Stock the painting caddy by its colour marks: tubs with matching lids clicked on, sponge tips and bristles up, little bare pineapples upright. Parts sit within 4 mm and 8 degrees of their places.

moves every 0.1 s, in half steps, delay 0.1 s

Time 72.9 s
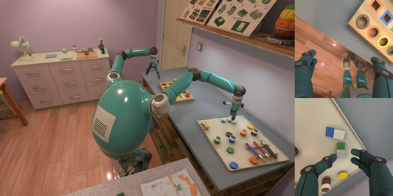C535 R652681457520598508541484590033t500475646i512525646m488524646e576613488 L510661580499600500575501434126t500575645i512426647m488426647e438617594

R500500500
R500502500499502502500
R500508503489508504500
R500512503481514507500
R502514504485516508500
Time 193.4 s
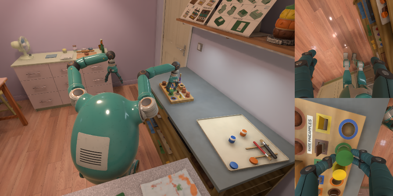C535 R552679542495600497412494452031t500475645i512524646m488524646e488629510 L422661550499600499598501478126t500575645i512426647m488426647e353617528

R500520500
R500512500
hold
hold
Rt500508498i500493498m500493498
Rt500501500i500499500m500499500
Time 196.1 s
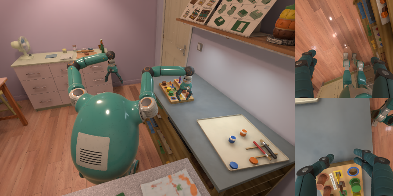C535 R569670496496600498401496491047t500468645i512531647m488532646e497621509 L422661550499600499598501478126t500575645i512426647m488426647e353617528

R537500403497530497500
R537498403498530499500
R538498401498532499500
R537500403498532499500
R537502403500532497500
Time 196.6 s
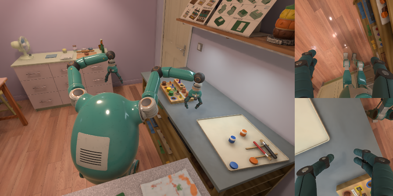C535 R579670469497600498402497520047t500468645i512531647m488532646e514618507 L422661550499600499598501478126t500575645i512426647m488426647e353618528

R535504402500534497500
R537502403498534499500
R537502403498532499500
R537504403498532499500
R537506403500532497500
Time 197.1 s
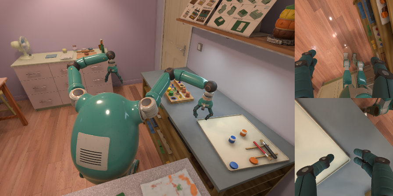C535 R589671441498600499413498550047t500468645i512531647m488532646e536617497 L422661550499600499598501478126t500575645i512426647m488426647e353618528

R537506403500532497500
R537506403498530499500
R535508402498530499500
R537510403500530497500
R537510403501530498500
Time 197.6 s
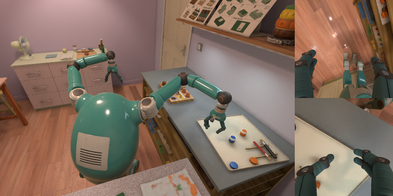C535 R599673414499600499432500573047t500468645i512531647m488532646e557617480 L422661550499600499598501478126t500575645i512426647m488426647e353618528

R535512404501528498500
R535514404498526499500
R537516403498524499500
R535518404500524497500
R534522406500524497500
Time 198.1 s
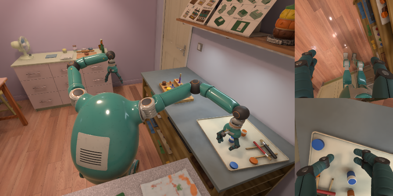C535 R609676387499600500453500588047t500468645i512531647m488532646e571619455 L422661551499600499598501478126t500575645i512426647m488426647e353618528

R533528410498520499500
R527530426498516499500
R516532453501512498500
R508524478501506498500
R504510493498502499500
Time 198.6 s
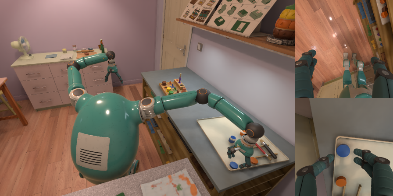C535 R615683369500600500467499594047t500468645i512531647m488532646e575621432 L422661550499600499598501478126t500575645i512426647m488426647e353618528

R501502498
hold
hold
R497510500
R494522501
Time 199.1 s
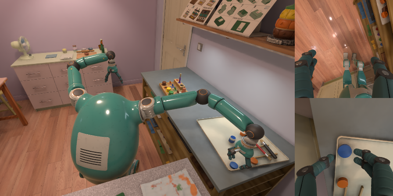C535 R616685368500600500468500595047t500468645i512531647m488532646e576621431 L422661550499600499598501478126t500575645i512426647m488426647e353618528

R496524502
R499522502
R500520500
R500518500
R500510500
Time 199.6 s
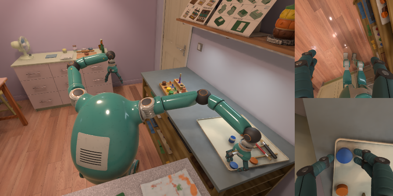C535 R615691368500600500467500595047t500468645i512531647m488532646e576621431 L422661550499600499598501478126t500575645i512426647m488426647e353618528

R500504500
Rt500504500i500496500m500496500
Rt500510500i500495500m500490500
Rt500499500m500494500
Rt500498500i500495500m500495500
Ri500495500m500501500
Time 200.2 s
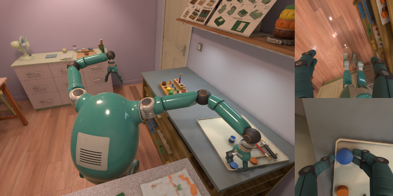C535 R615692368500600500468500595040t500470646i512528647m488527647e576621431 L422661550499600499598501478126t500575645i512426647m488426647e353618528

Ri500495500m500501500
Rt500505499i500497499m500497499
Rt500517496i500490497m500488497
Rt500526491i500483494m500481494
Rt500526491i500482494m500481494
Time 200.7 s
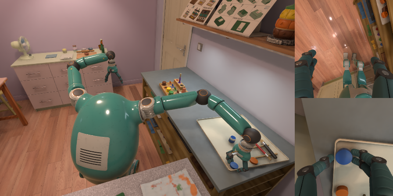C535 R615692368500600500468500595038t500469645i512524646m488525646e576621431 L422661550499600499598501478126t500575645i512426647m488426647e353618528

R502500501t500526491i500481494m500480494
R502490501t500526490m500479493
R500480500
R500466500500500500500
R498464499t500521492i500483494m500481494
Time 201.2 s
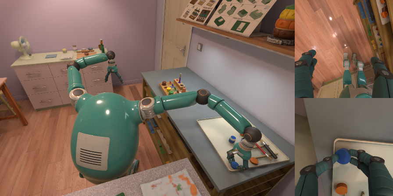C535 R615689368500600500468500595024t500478643i512518645m488519645e576621431 L422661551499600499598501478126t500575645i512426647m488426647e353618528

R500476500t500516495i500488497m500487497
R500490500t500511498i500494499m500492499
Rt500510497i500496499m500494499
Rt500508498i500497500m500495499
R502500501t500504499i500499500m500497500
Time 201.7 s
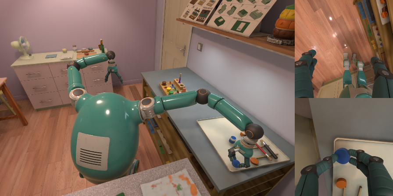C535 R615684368500600500468500595024t500477645i512517645m488519646e575621432 L422661550499600499598501478126t500575645i512426647m488426647e353618528

R506502518497500500500t500503499i500501500m500498500
R509502539494500498500t500502499m500499500
R512502554490500497500t500501499i500501500
R514504558488500495500t500503499i500498500m500497499
R515510560485500496500
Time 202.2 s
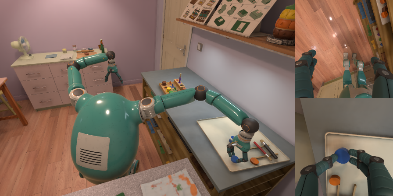C535 R617685377502600495468506594025t500477644i512519646m488520646e575620440 L422661550499600499598501478126t500575645i512426647m488426647e353618528

R514516556483500496500t500504499
R508518540484500494500
R503518521487500494500
R501518508
R500516503497500500500t500503500i500499500m500498500
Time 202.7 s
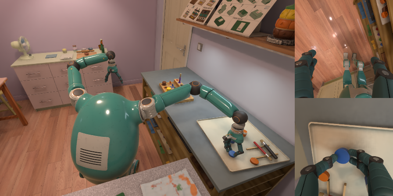C535 R620689387507598481468520593025t500477644i512518646m488519646e571622457 L422661551499600499598501478126t500575645i512426647m488426647e353618528

Rt500501500m500499500
Rt500499500i500501500m500501500
R501502498t500497500i500502500m500502500
Rt500496500i500504500m500504500
Rt500495500i500505500m500505500
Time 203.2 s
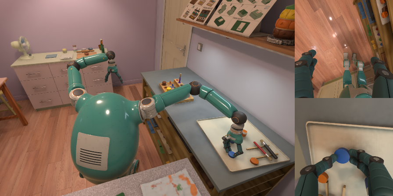C535 R620691387506598480468521593027t500476644i512520646m488521647e571623458 L422661550499600499598501478126t500575645i512426647m488426647e353618528

Rt500489501i500511500m500511500
Rt500488501i500510500m500513500
Rt500488501i500509500m500513500
Rt500498500i500508500m500511500
Rt500503500i500507501m500509501
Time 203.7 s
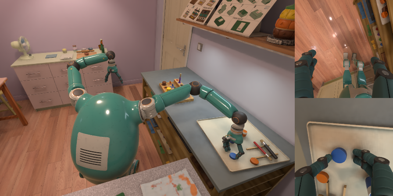C535 R620690387506598480468521593051t500462645i512530646m488531646e571623458 L422661550499600499598501478126t500575645i512426647m488426647e353618528

R502498501506500502500t500505500i500506501m500508501
R503492497512500505500
R504484493519500505500i500501501m500502501
R505478491523500506500i500498500m500496500
R505480491520500507500i500497500m500494500
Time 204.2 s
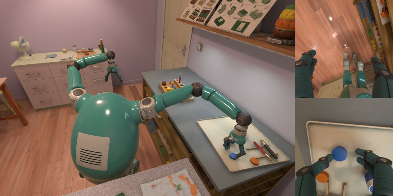C535 R621688387503600491468509594054t500466645i512536647m488539647e573621452 L422661550499600499598501478126t500575645i512426647m488426647e353618528

R504486493515500504500
R501492496m500497500
R500498500502500501500
hold
hold
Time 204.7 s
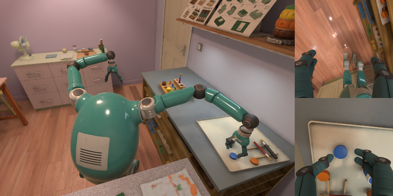C535 R621685386500600500468500595050t500466645i512533647m488533647e574620444 L422661550499600499598501478126t500575645i512426647m488426647e353618528

R502506488i500499500
R505512481t500504499i500496499m500497499
R504518485t500501500i500499500m500499500
R501522496t500504500i500497500m500497500
R500524500t500499500i500501500m500500501
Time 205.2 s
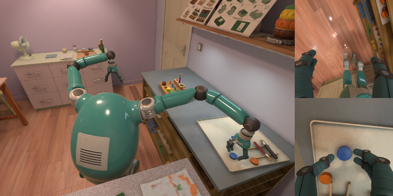C535 R622688383500600500468500595046t500468645i512531647m488532646e575621441 L422661550499600499598501478126t500575645i512426647m488426647e353618528

R500520500t500499500
R500512500i500501500m500501500
hold
R500502500t500504500i500496500m500495500
Rt500510500i500490500
Rt500501500i500499500m500499500
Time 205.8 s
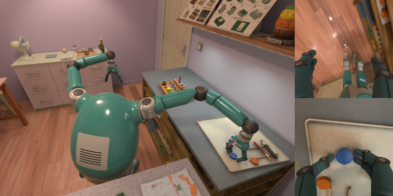C535 R622692383500600500468500595046t500468645i512531647m488531647e575621440 L422661550499600499598501478126t500575645i512426647m488426647e353618528

Rt500510497i500492498m500491498
Rt500520493i500484495m500482495
R500502500t500527489i500478493m500477493
R500500500t500525490
R500490500t500525490
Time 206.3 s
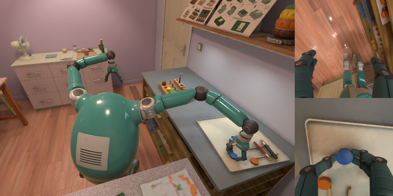C535 R622692383500600500468500595032t500476644i512524646m488525646e575621440 L422661550499600499598501478126t500575645i512426647m488426647e353618528

R500480500
R500468500t500524490i500481494
R500462500t500524491m500480494
R500474500
hold
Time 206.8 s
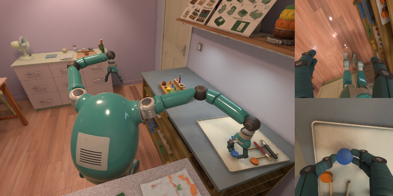C535 R622686383500600500468500595032t500476644i512524646m488525646e575621441 L422661550499600499598501478126t500575645i512426647m488426647e353618528

hold
Rt500522491i500482494m500481494
R500498500
R502486501t500521492i500482495
R505472509501500498500
R511460530
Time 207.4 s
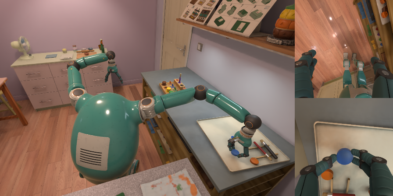C535 R622684383500600500468500595032t500476644i512524646m488525646e575620441 L422661550499600499598501478126t500575645i512426647m488426647e353618528

R517452551503500500500
R523460569
R526474579504500501500
R529490581
R528504573t500520493i500483495m500482495
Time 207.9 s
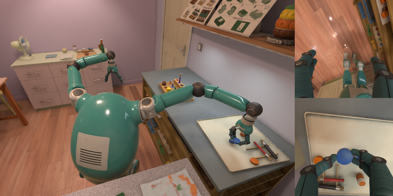C535 R627673398500600502468498595032t500476644i512524646m488525646e573619449 L422661550499600499598501478126t500575645i512426647m488426647e353618528

R519516552
R510520529
R504514511503500500500
Ri500484495m500483495
Rt500520493
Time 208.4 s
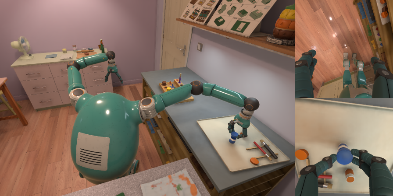C535 R631676410500600503468497595032t500476645i512524646m488525646e572620454 L422661550499600499598501478126t500575645i512426647m488426647e353618528

hold
R500502500
R503514497499500502500
R502524494
R502524494
R501520498
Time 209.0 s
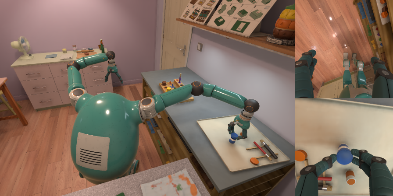C535 R632679409500600503468497595032t500476645i512524646m488525646e572620453 L422661550499600499598501478126t500575645i512426647m488426647e353618528

R500516500
R500516500
R499518502
R500520500
R502528501
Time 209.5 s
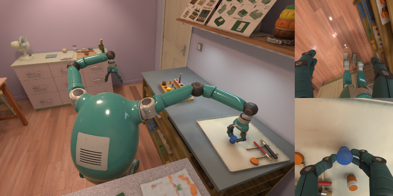C535 R632683409500600503468497595032t500476645i512524646m488525646e573621453 L422661550499600499598501478126t500575645i512426647m488426647e353618528

R502530501
R502528501
R503524500t500521492m500483495
R503512500
R504500501
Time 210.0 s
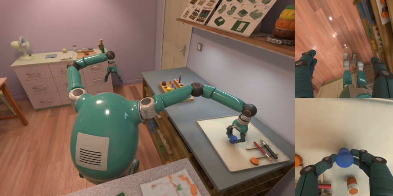C535 R631685409500600503468497595031t500476644i512523645m488525646e573622453 L421661551499600499598500478126t500575645i512426647m488426647e353618528

R504482501
R502462501t500522492i500484496m500482495
R499454502t500516495i500488497m500486497
R499462502t500514496i500489497m500487497
R500478500t500515495m500486496
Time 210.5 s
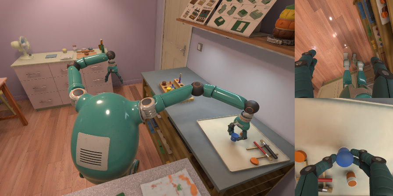C535 R632679409500600503468497595031t500476645i512523646m488526646e572620453 L422661550499600499598501478126t500575645i512426647m488426647e353618528

Rt500517494i500487496m500485496
Rt500519493i500486496m500484495
Rt500520493m500483495
R499498502m500484495
R494486508500498500500t500519493
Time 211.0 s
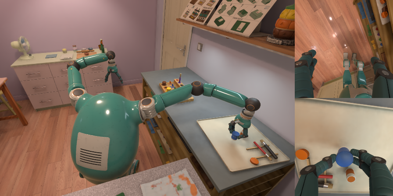C535 R632676409500600503468497595031t500475645i512523646m488525646e572620452 L422661550499600499598501478126t500575645i512426647m488426647e353618528

R486474520499496502500
R470470545499492502500
R457470568500490500500
R448474579500488500500
R445480582500488503500t500512496i500491497m500489497
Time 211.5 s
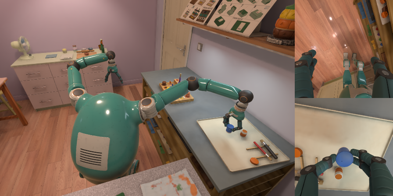C535 R624669421499600503462497592031t500475645i512523646m488525646e567617463 L422661550499600499598501478126t500575645i512426647m488426647e353618528

R444484586500486503500t500513496
R444488586499486502500t500515495i500489497m500487496
R442490585499486502500t500514496i500490497m500488497
R442492585500484503500t500513496i500491497m500489497
R444494586500484503500
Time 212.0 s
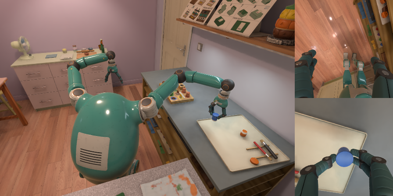C535 R609665444498600502450497587032t500475645i512523646m488525646e551616485 L422661551499600499598501478126t500575645i512426647m488426647e353618528

R444496586500484503500e427496554
R442498585500484503500
R442498585500484503500
R444500586500482503500
R445500585502482501500
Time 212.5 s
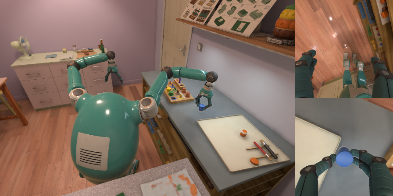C535 R593665468496600502437496578032t500475645i512523646m488525646e531616500 L422661550499600499598501478126t500575645i512426647m488426647e353617528

R445502585502484501500e422504528
R442502585499484502500e418484517
R442504585499484502500e420482512
R445506585502484501500
R445508585502484501500
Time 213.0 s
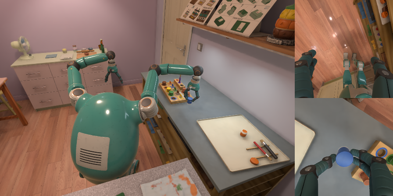C535 R578665492495600501425496567032t500475645i512523646m488525646e509615506 L422661550499600499598501478126t500575645i512426647m488426647e353617528

R445510585500486503500
R444512586500486503500
R444518583502488501500
R446524580502488501500
R453528573502490501500
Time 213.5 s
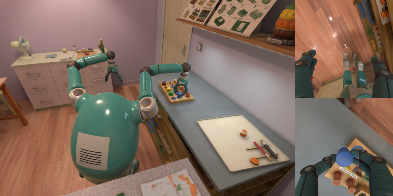C535 R562669515494600500417495556032t500475645i512523646m488525646e493620509 L422661550499600499598501478126t500575645i512426647m488426647e353617528

R466530553502492501500
R480528530
R493518512500498500500
hold
hold
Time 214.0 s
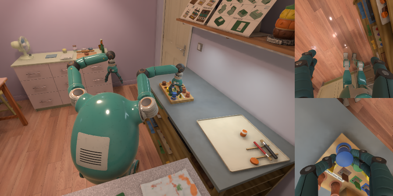C535 R556676525493600500415494552032t500475645i512523646m488525646e487625509 L422661550499600499598501478126t500575645i512426647m488426647e353617528

hold
R498506499503500500500
R496514499
R496518499501500498500
R500520500e493502499
R500520500e497504500
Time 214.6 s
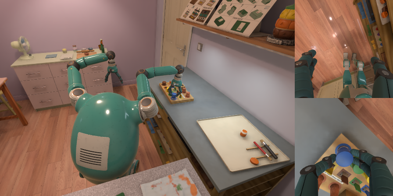C535 R555678525494600502414494551032t500475645i512523646m488525646e486626510 L422661550499600499598501478126t500575645i512426647m488426647e353617528

R500518500
R500512500
hold
hold
Rt500507498i500495499m500494499
Rt500499500i500499500m500499500
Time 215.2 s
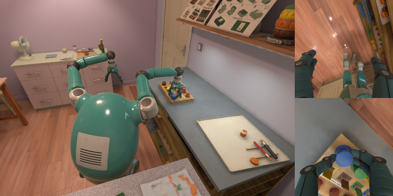C535 R555682525494600502414494551033t500475645i512523646m488526647e485628510 L422661550499600499598501478126t500575645i512426647m488426647e353617528

Rt500498500i500501500m500502500
Rt500498500i500503500m500503500
Rt500497500i500504500m500504500
hold
Ri500503500
hold
R500488500t500499500i500502500
